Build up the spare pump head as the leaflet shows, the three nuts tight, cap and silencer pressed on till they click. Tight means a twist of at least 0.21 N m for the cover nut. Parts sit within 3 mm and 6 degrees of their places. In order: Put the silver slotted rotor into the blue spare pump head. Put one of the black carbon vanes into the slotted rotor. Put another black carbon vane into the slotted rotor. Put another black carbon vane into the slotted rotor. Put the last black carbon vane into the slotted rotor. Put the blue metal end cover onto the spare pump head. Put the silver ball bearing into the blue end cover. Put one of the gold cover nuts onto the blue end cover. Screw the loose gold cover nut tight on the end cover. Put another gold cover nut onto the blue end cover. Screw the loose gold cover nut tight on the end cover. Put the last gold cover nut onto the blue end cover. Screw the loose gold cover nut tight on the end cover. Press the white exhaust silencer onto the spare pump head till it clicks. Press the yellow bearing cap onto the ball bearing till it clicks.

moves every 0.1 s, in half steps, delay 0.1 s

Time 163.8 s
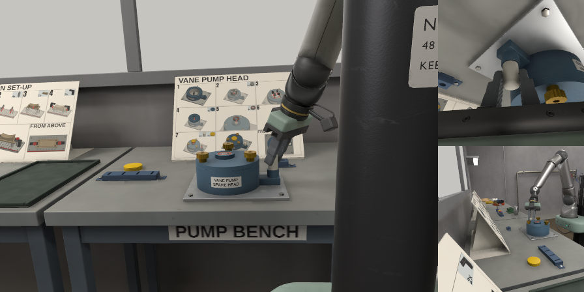C513 R530554426469590530430501428021e558438344

R500512500
R500498500
R500496500
hold
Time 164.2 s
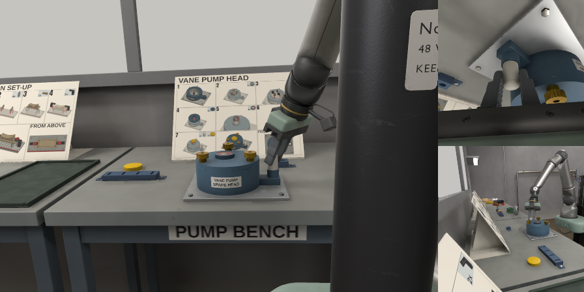C513 R530554426470591530430500428021e558438343

hold
R500496500500500500513
hold
hold
R501500498
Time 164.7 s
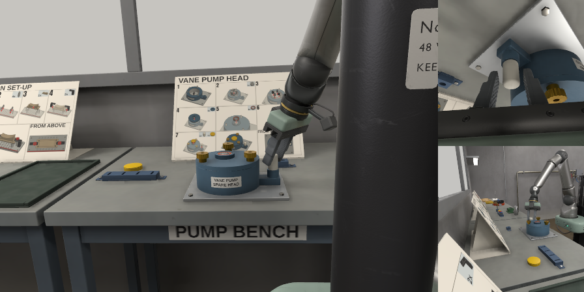C513 R530553426470590530430500428034e558438343

hold
hold
hold
R500476500
R497450503
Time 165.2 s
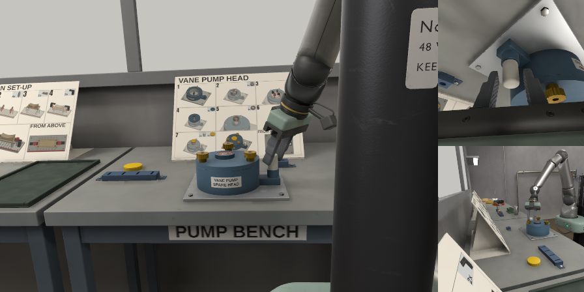C513 R530552426470591530430500428034e558437342

R478428510500498500500
R454424522
R424452537500494500500
R401486549501492503538
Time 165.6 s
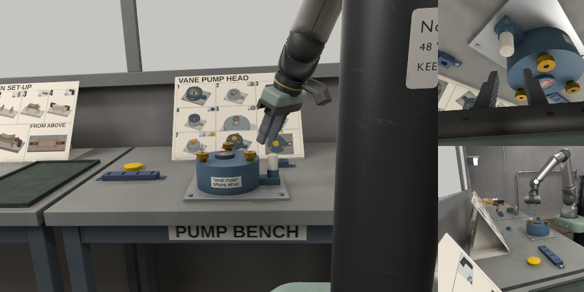C513 R523537429469590530431500427034e555436338

R390512556501492503500
R389520553503492503500
R388526555503492503500
R390526556503492503500
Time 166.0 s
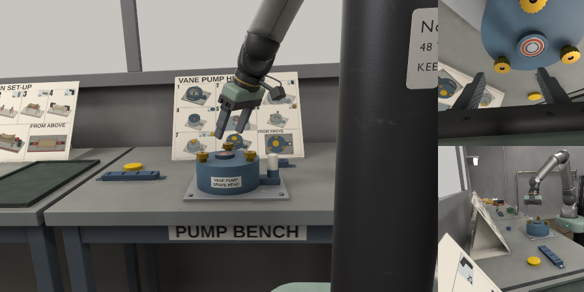C513 R499540441466590528436500423072e545444353

R391526554503492503500e451552564
R391526554503492503500e448558563
R390526556503492503500e443564558
R388526555503492503500
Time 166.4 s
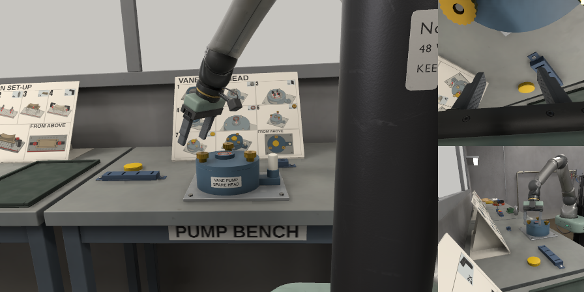C513 R475545453463589527441500419072e533457366

R390526556503494503500
R392526555503492503500
R395526553503492503500
R402526552503494503500
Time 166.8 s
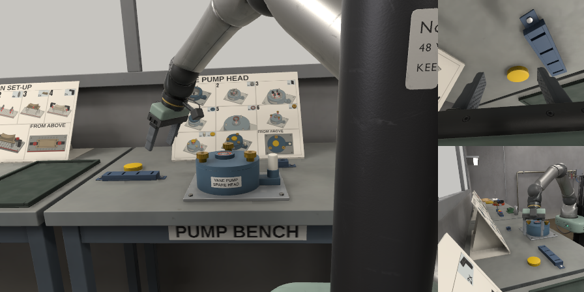C513 R451550465460588526446500416072e518477377

R420528540503494503500
R439528531503496503500
R452528527503498503500
R470534515501498503500
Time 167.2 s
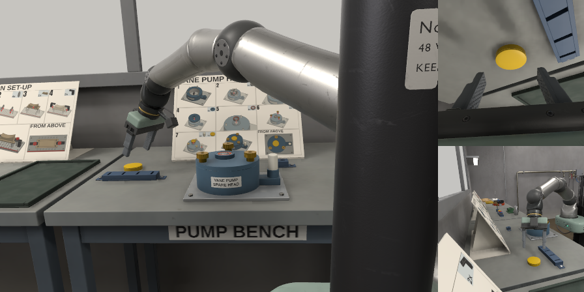C513 R435556473458587525449500414072e509502384

R489534506
R498518504
R499508502
hold
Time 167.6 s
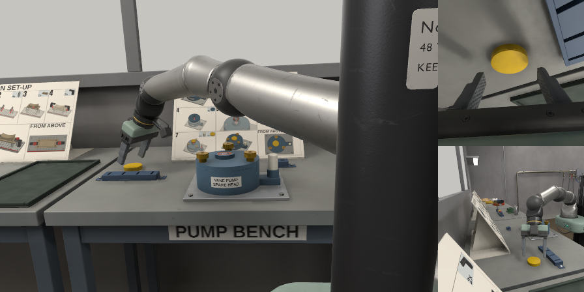C513 R432561475457587525449500414072e509508385

hold
R502512501
R503524499
R500524500
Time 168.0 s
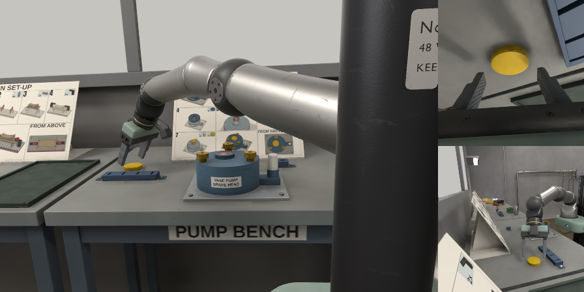C513 R432563475457587525449500414072e509507385

R500516500
R500510500
hold
R500502500
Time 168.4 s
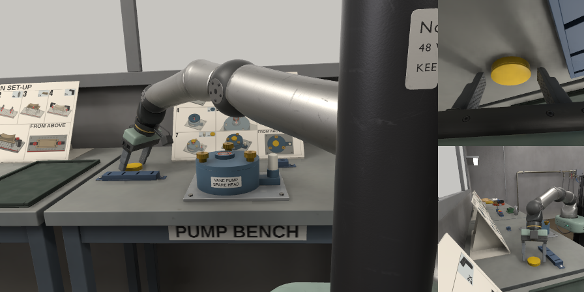C513 R432567475457587525449500414072e509508386

R500502500500500500460
R500500500500500500460
R500500500500500500460
R500500500500500500490
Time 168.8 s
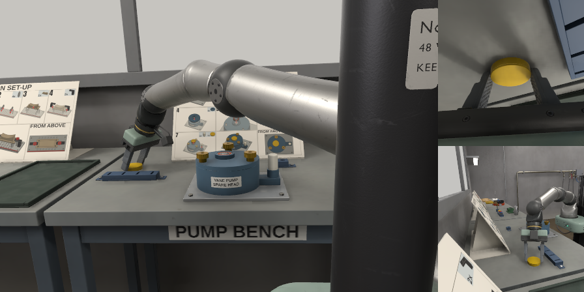C513 R432567475457587525449500414054e509508386

R500500500500500500490
R500500500500500500490
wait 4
R512468492500502500500
R525440482500504500500
R545438469501508498500
R562460461499512497500
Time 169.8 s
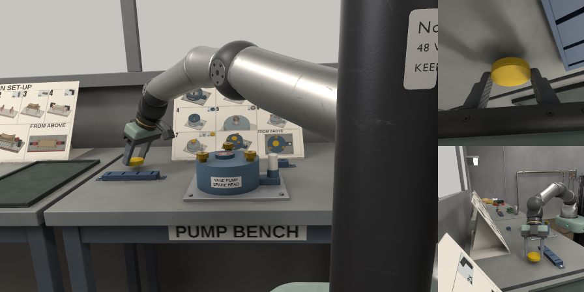C513 R436558472457586527447500415054e512490381

R575464451498514499500
R589466442498516499500
R601470436497520497500
R607470432497522497500
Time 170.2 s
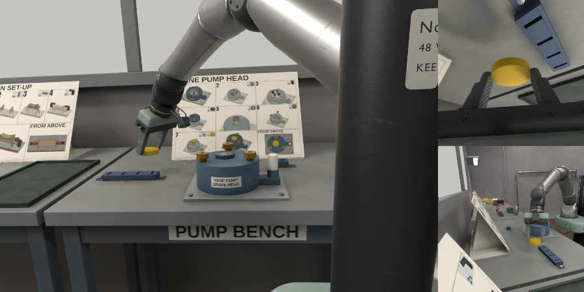C513 R454551461461587531438500422054e522464369

R607472432498520499500
R607472432498520499500
R606474434498520499500
R604474433500520500500
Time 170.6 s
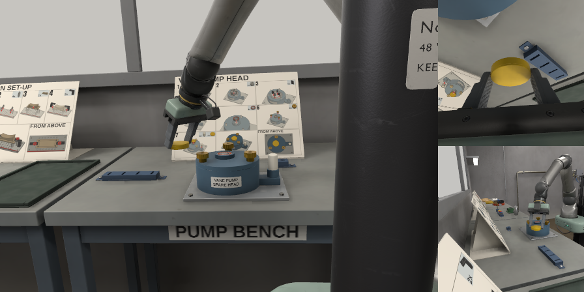C513 R477544446466587537426500433054e534447352

R601478436500520500500
R591488443500518500500
R573504455498514499500
R543520475
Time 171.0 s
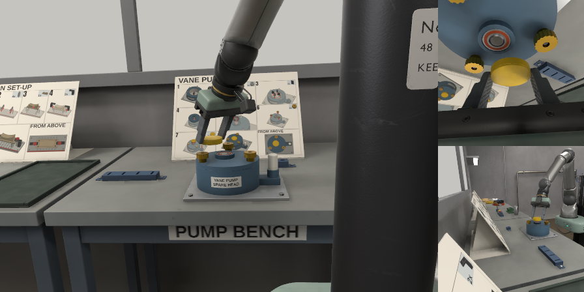C513 R498540432471586542417500444054e544438338

R514528493
R500520500
R500506500
hold
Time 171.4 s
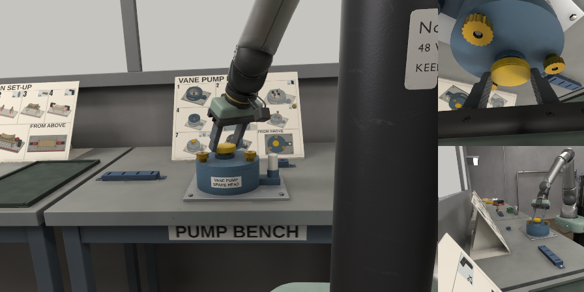C513 R502544430472587542416500445054e545438339

hold
R500504500
R500510500
R500512500
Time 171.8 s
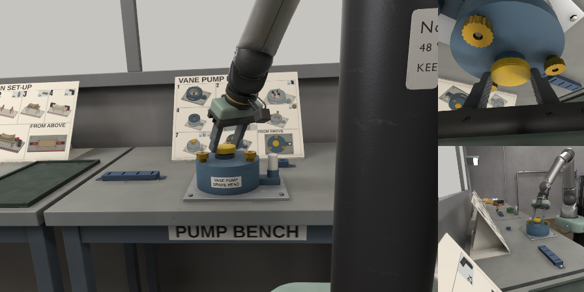C513 R502545430472587542417500445054e544438340

R500510500
R500506500
hold
hold
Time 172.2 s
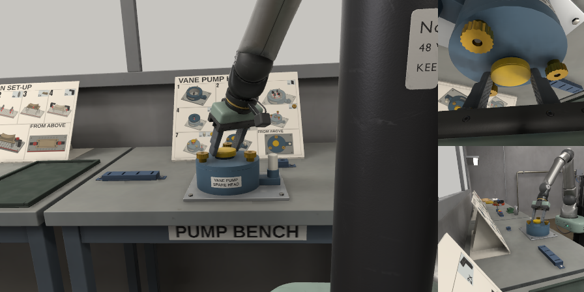C513 R502547430472587542417500445054e544439341

R500508500
R500514500
R500514500
R500516500
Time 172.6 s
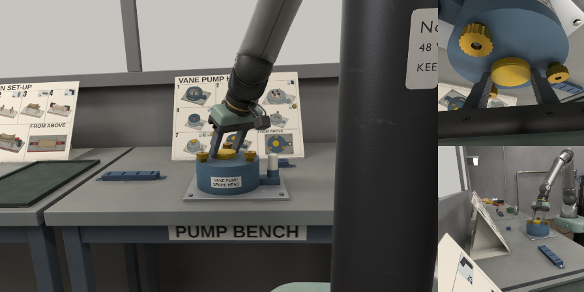C513 R502548430472586542417500445054e544439342

R500518500
R500520500
hold
R500518500
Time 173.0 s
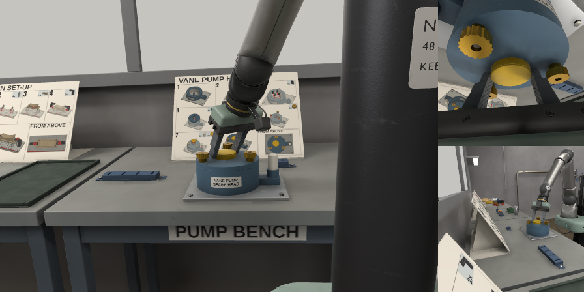C513 R502548430472586543417500445054e544439342

R500508500
R500498500
R500494500
hold
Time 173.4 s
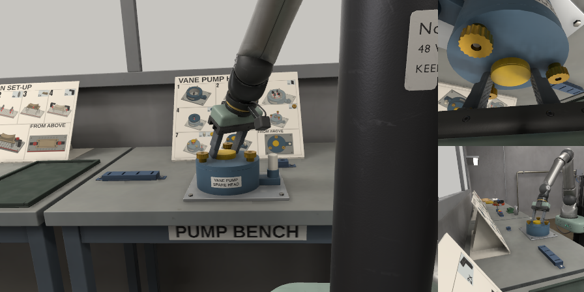C513 R502548430472587541417500445054e544439342

hold
R500494500500500500510
hold
hold
hold
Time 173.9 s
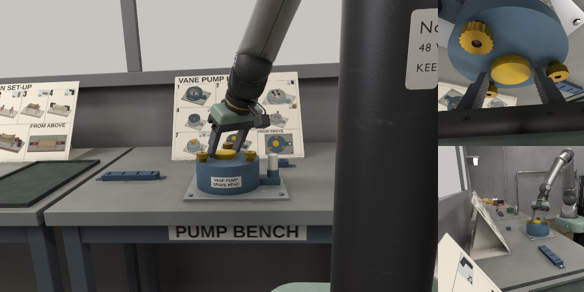C513 R502547430472587542417500445064e544439341

hold
hold
R500478500
R502452496
R506430485503494499500
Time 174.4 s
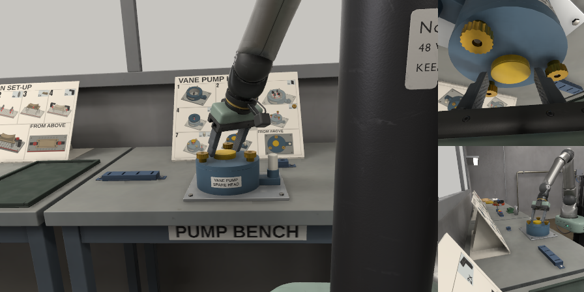C513 R502544430472587541417500445064e545438338

R513420475504488495500
R520430463506484492500
R521450455506480490500
R518470462506482492500
